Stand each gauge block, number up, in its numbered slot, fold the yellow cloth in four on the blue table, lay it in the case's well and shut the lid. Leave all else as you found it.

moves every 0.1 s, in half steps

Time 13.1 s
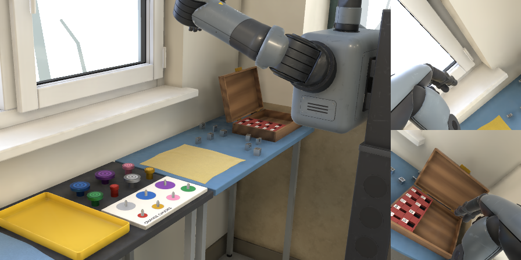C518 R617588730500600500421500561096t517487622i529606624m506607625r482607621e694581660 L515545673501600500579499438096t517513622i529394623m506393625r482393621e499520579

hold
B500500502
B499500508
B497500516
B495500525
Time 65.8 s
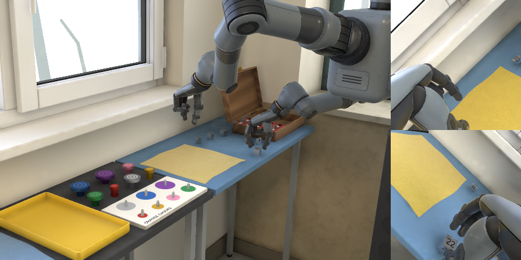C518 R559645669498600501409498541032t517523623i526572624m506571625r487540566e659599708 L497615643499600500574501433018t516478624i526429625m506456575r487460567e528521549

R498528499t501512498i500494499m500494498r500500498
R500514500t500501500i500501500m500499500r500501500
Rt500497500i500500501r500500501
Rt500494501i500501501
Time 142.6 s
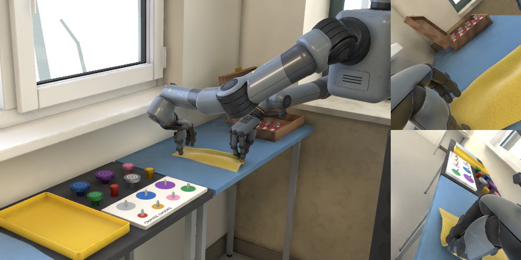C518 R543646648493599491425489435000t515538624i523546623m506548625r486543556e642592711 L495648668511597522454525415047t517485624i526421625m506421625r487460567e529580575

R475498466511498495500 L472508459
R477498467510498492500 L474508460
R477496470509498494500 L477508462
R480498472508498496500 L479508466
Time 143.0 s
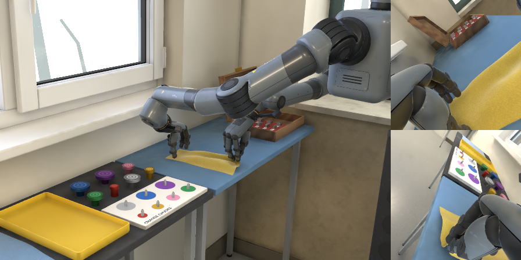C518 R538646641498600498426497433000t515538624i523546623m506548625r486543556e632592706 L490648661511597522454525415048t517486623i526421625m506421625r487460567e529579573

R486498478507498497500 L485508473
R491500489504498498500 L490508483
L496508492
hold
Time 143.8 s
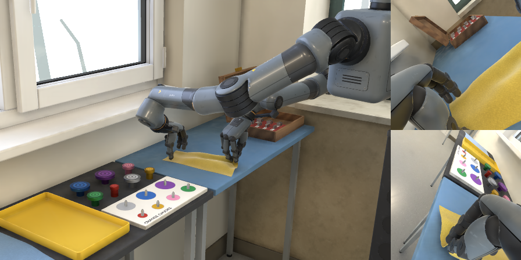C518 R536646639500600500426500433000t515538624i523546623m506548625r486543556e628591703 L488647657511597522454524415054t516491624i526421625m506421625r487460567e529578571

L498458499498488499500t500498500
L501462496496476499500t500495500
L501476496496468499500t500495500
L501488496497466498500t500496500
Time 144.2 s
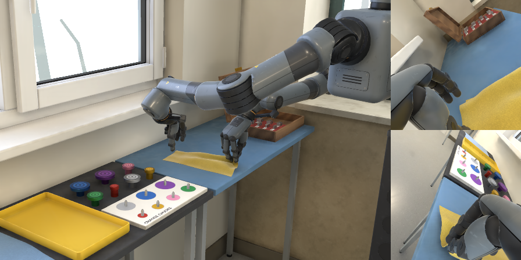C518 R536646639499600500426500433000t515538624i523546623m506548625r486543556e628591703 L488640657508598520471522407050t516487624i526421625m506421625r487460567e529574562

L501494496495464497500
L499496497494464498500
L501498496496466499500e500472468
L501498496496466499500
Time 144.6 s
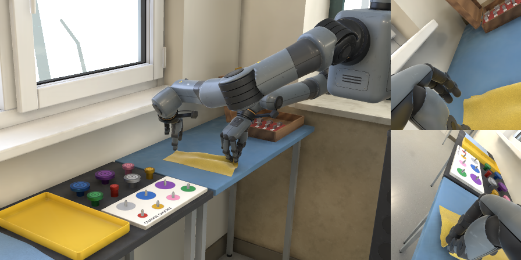C518 R536646639500600500426500433000t515538624i523546623m506548625r486543556e628591703 L488639656504598517498517402048t517486624i526421625m506421625r487460567e529569554

L501500496494464498500
L499502497495464497500
L499500497497466498500
L502500497496466499500
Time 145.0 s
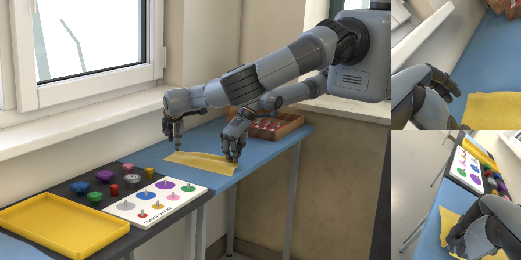C518 R536646639500600500426500433000t515538624i523546623m506548625r486543556e628591703 L487639655502599514524513404048t517486624i526421625m506421625r487460567e530566550

L502500497496466499500
L499502497495464497500
L497502498494464498500
L499502497496464499500
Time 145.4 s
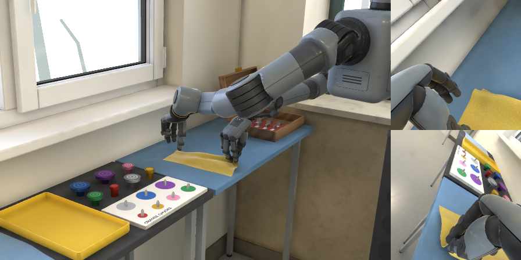C518 R536646639499600500426500433000t515538624i523546623m506548625r486543556e628591704 L487640654501599510546509412048t517486624i526421625m506421625r487460567e534572549

L499502497496464499500
L498502496494464498500
L498502496494466498500
L498504496494466498500
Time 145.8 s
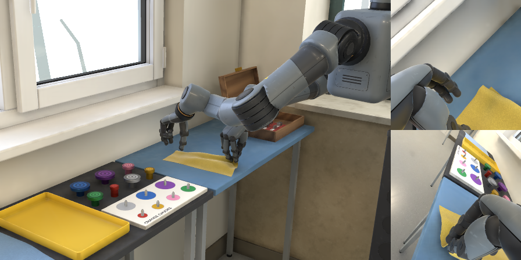C518 R536646639499600500426500433000t515538624i523546623m506549625r486543556e628591703 L487640653500600505571504429048t517486624i526421625m506421625r487460567e538580550

L499504497494464498500
L499504497493466500500
L499506497494472501500
L498506499497480501500
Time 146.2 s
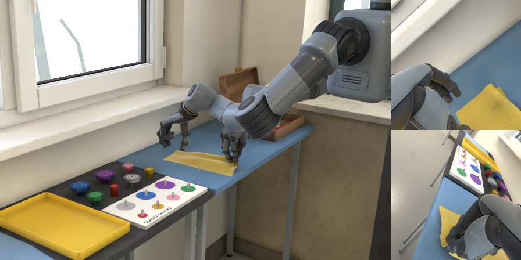C518 R536646639499600500426500433000t515538624i523546623m506549625r486543556e628591703 L487642652500600501585501448048t517486624i526421625m506421625r487460567e541586554

L498504499498488499500
L500502500
hold
hold
L502512489500502500500
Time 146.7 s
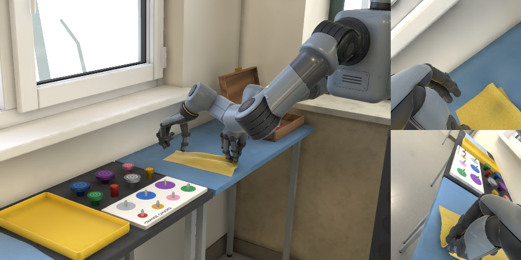C518 R536646639499600500426500433000t515538624i523546623m506549625r486543556e628591703 L487642652500600501587500451048t517486624i526421625m506421625r487460567e541587555

L504528481500504500500e506496485
L503538482e508500488
L504542488500502500500
L502534494
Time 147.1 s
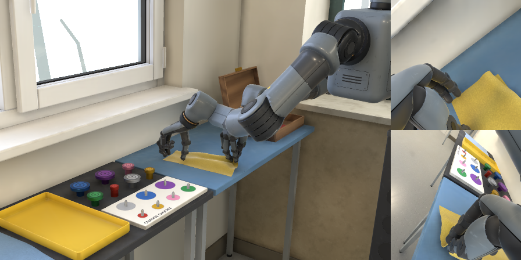C518 R536646639499600500426500433000t515538624i523546623m506549625r486543556e628591703 L487650648500600501586500449048t517486624i526421625m506421625r487460567e543588553

L501520498
L501512498
hold
Lt501500500
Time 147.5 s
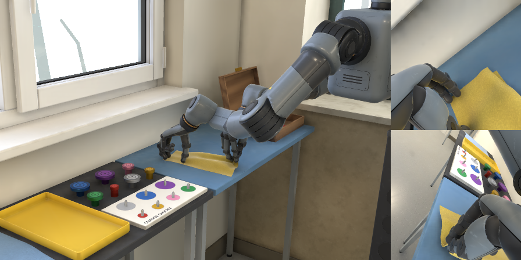C518 R537646639499600500426500433000t515538624i523546623m506549625r486543556e628591703 L487651648500600501586500449048t516486623i526421625m506421625r487460567e543588553

hold
Lt502499500
hold
L499510497498500499500
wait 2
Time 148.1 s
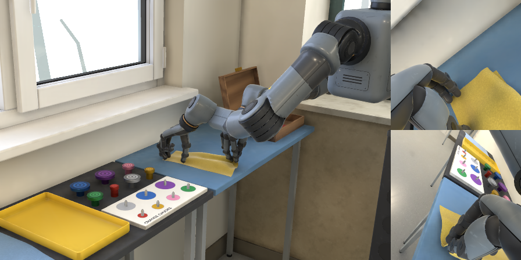C518 R537646639499600500426500433000t515538624i523546623m506549625r486543556e628591703 L487651648500600500586500449048t517486623i526421625m506421625r487460567e543588553

hold
R475492505 L501508498t501499501
R455486508 Lt501497501i500503500m500503500
R468490504 Lt500495500i500505500m500505500
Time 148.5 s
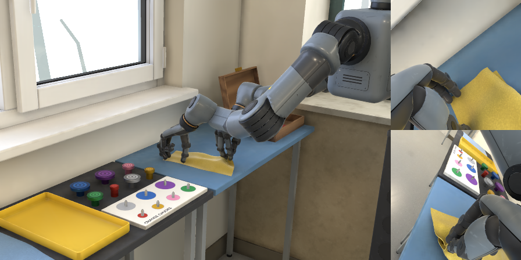C518 R532644640499600500426500433000t515538624i523546623m506548625r486543556e625589702 L487651648500600500586500449047t517485624i526421625m506421625r487460567e543588553

Li500505500m500505500
Lt500495500i499505500m500505500
Lt500495500i499505500m500505500
L499508497i499505500m500505500
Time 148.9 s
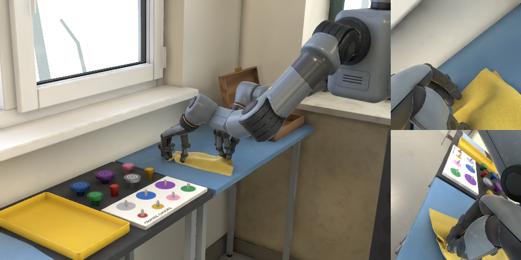C518 R531644640499600500426499433000t515538624i523546623m506549625r486543556e624589702 L487651648500600500586500449036t516481624i526428625m506429625r487460567e543588553

Lt500495500i499506500m500505500
Lt500495500i499506500m500505500
Lt500495500i499506500m500505500
Lt501494500i499506500m500505500
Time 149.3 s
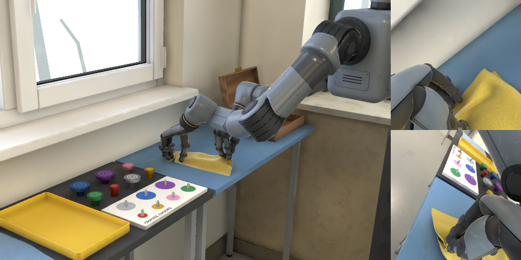C518 R531644640499600500426499433000t515538624i523546623m506549625r486543556e624589702 L487651648501600500586500449026t516478624i525435625m506435625r487460567e543588553

Lt501494500i499506500m500505500
Lt501494500i499506500m500505500
Lt500494500i499506500m500505500
Lt500493500i499506500m500505500
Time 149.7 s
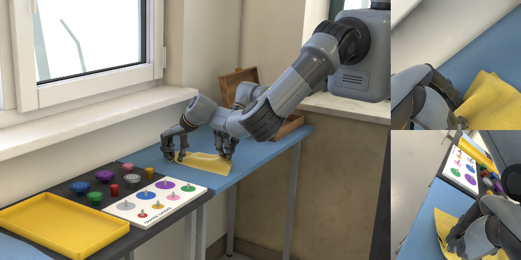C518 R531644640499600500426500433000t515538624i523546623m506549625r486543556e624589702 L487651648500600500586500449013t517472624i524442625m506442625r487460567e543588553

Lt500493500i499507500m500505500
Lt500493500i499507500m500506500
Lt500493500i499507499m500506500
Lt500493499m500506499
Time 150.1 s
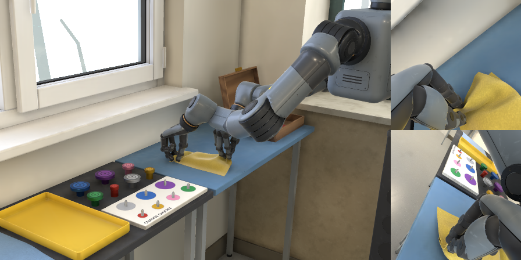C518 R531644640499600500426500433000t515538624i523546623m506549625r486543556e624589702 L487651648500600500586500449001t516466624i524449625m506448625r487460567e543588553

Lt500492499i500504499m500505500
Lt501489497i500506498m500504498
Lt503474489i499514494m500511493r500500497
Lt506460479i498522489m500518488
L499506497t507457477i498524488m500519488r500500497
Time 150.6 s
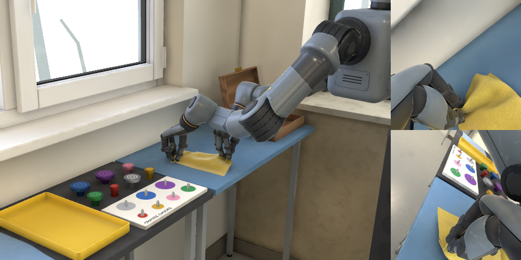C518 R531644640499600500426500433000t515538624i523546623m506549625r486543556e624589702 L487651648501600500586500449000t515462624i524450625m506452624r487460564e543588553

L500494500m500518488r500500497
L502480501t508459477r500500497
R499500502 L504466505r500500497
L505460506r500500497
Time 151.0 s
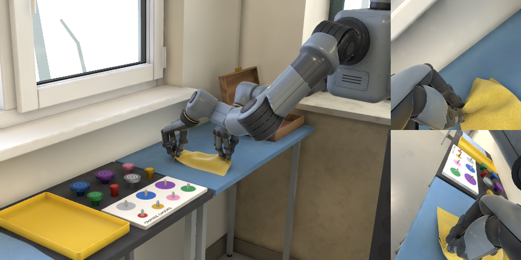C518 R530644640499600500426500433000t515538624i523546623m506549625r486543556e624589702 L488646649500600500586500449000t515462624i524450625m506452624r487460561e543587553

L504462505
L502470504r500499497
L501482503
hold
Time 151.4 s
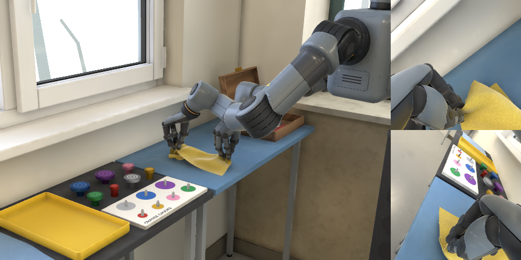C518 R530644640499600500426500433000t515538624i523546623m506549625r486543556e624589702 L488641650500600500586500449000t515462624i524450625m506452624r487459558e541585552

L502500501r500499499
hold
Lr500499499
hold
R499494497 L500490500
R496482495 L502470501
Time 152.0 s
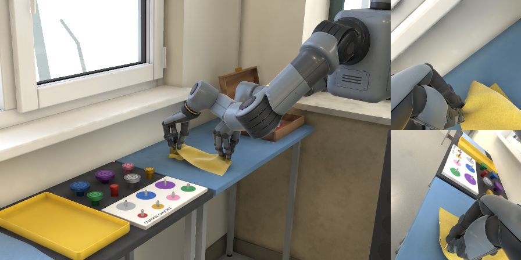C518 R530643640500600500426500433000t515538624i523546623m506549625r486543556e624588702 L488640650501600500586499449000t515462624i524450625m506452624r486458556e541585552

R495468494 L502452501
R494458491 L501442498e483474493
R494454491 L503436499
R493454493 L503436502
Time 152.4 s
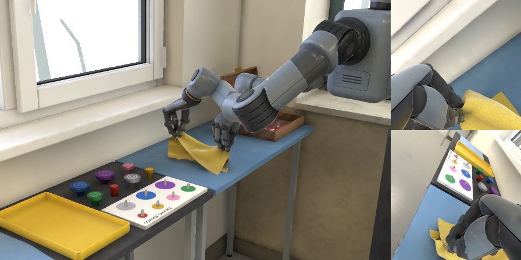C518 R529636638499600500426500433000t515538624i523546623m506548625r486543556e622586703 L489629650500600500586500449000t515462624i524450625m506452624r486458556e538580551

R495452497 L503436502
R497452501 L505436503
R501452506 L507436507
R504454508 L509436511
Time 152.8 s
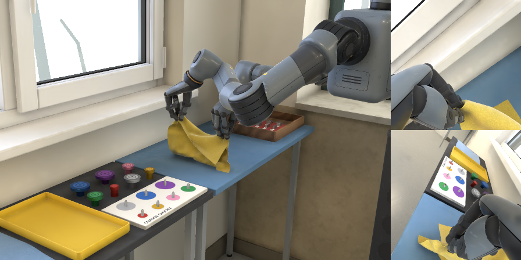C518 R528626638499600500426499433000t515538624i523546623m506548625r486543556e620583704 L490615650501600500586500449000t515462624i524450625m506452624r486458556e535576551

R507454515 L511438515
R508456520 L512438518
R512462525 L515440520
R518470530 L519444525
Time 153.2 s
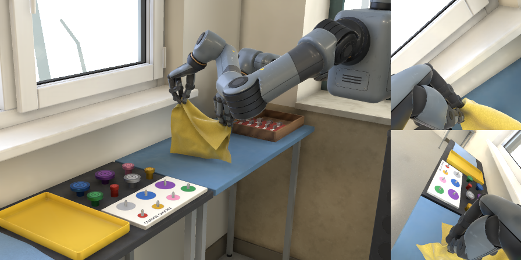C518 R530616641499600500426499433000t515538624i523546623m506548625r486543556e621580708 L492602654500600500586500449000t515462624i524450625m506452624r486458556e532574555

R522476535 L523450530e478488536
R524482539e524488531 L527458538e479490541
R524488539 L531468546e482496551
R525490541 L535478551
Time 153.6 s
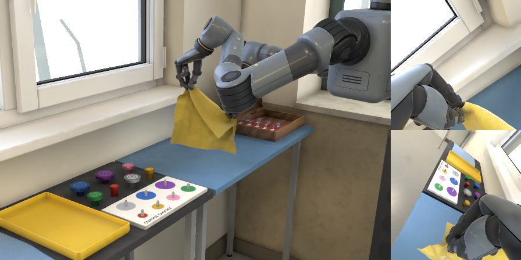C518 R535610650499600500426499433000t515538624i523546623m506548625r486543556e626578715 L498591663500600500586499449000t515462624i524450625m506452624r486458556e527572564

R526492540 L535484551
R526492540 L534486553501498498500
R524492536 L532488549
R520494528 L528490541500500500500
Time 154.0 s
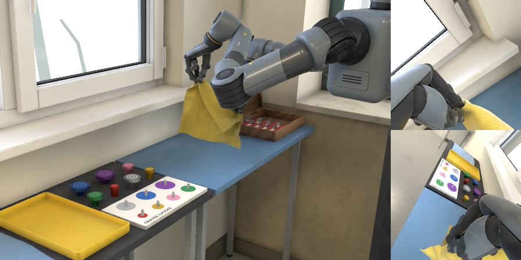C518 R540609658499600500426499433000t515538624i523546623m506548625r486543556e634577720 L505588673501600500586499449000t515462624i524450625m506452624r486458556e525573577

R511496520 L520494528
hold
L502498501
hold
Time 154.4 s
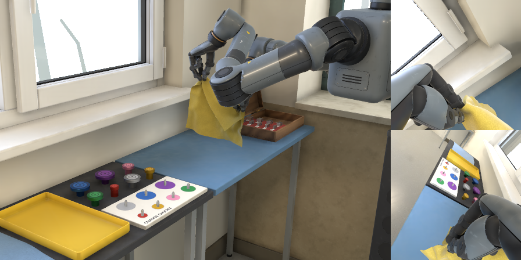C518 R542608661499600500426499433000t515538624i523546623m506548625r486543556e636577722 L508587678501600500586499449000t515462624i524450625m506452624r486458556e525573581

hold
hold
hold
hold
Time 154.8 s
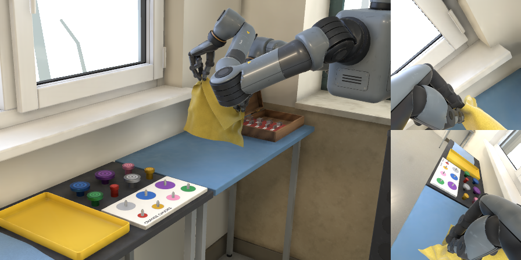C518 R542608661499600500426500433000t515538624i523546623m506548625r486543556e636577722 L508587678501600500586499449000t515462624i524450625m506452624r486458556e525573581

hold
hold
hold
hold
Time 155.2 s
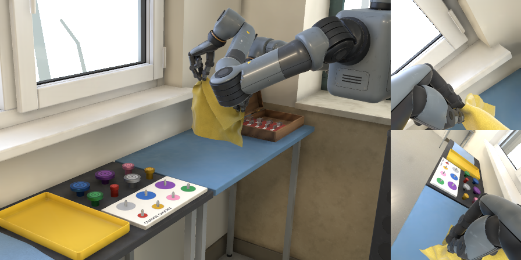C518 R542608661499600500426500433000t515538624i523546623m506548625r486543556e636577722 L508587678501600500586499449000t515462624i524450625m506452624r486458556e525573581

hold
hold
hold
L500500500
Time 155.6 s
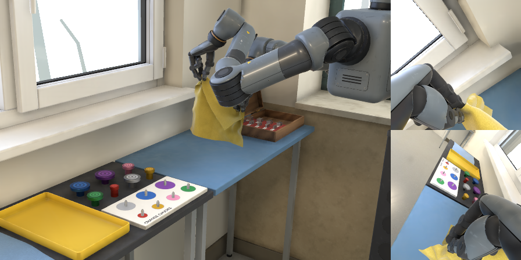C518 R542608661499600500426500433000t515538624i523546623m506548625r486543556e636577722 L508587678501600500586499449000t515462624i524450625m506452624r486458556e525573581

hold
hold
hold
hold
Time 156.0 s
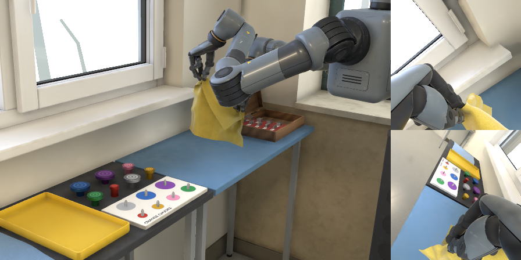C518 R542608661499600500426500433000t515538624i523546623m506548625r486543556e636577721 L508587678501600500586499449000t515462624i524450625m506452624r486458556e525573581

hold
hold
hold
hold
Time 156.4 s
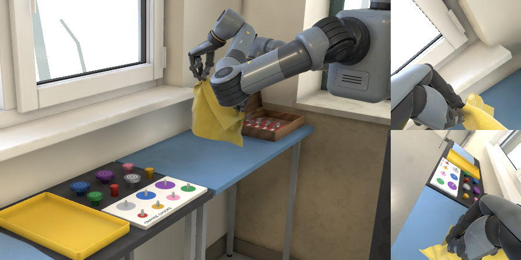C518 R542608661499600500426500433000t515538624i523546623m506548625r486543556e636577721 L508587678501600500586499449000t515462624i524450625m506452624r486458556e525573581

hold
hold
hold
hold
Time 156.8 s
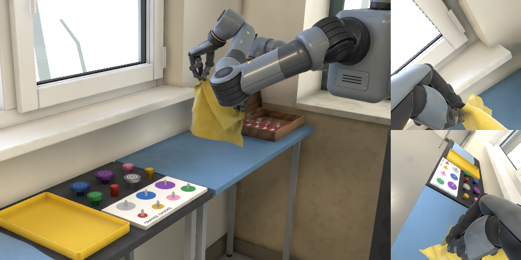C518 R542608661499600500426500433000t515538624i523546623m506548625r486543556e636577721 L508587678501600500586499449000t515462624i524450625m506452624r486458556e525573581

hold
hold
hold
hold
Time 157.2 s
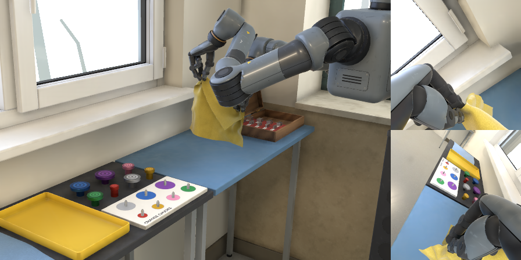C518 R542608661499600500426500433000t515538624i523546623m506548625r486543556e636577721 L508587678501600500586499449000t515462624i524450625m506452624r486458556e525573581

hold
hold
hold
hold
